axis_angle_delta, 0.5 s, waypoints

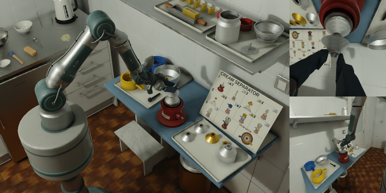R 689 -28 243, 81 -4 -59, 13 99 11, 28. Base. Camera -69 -1250 1449, 32 67 -67, 89 -46 -4

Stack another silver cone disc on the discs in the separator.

position: 0.0 0.0 -4.3; rotation: -0.52 0.68 -0.52 0.1; gripper: 2.2
base: 0.0 0.0 0.0
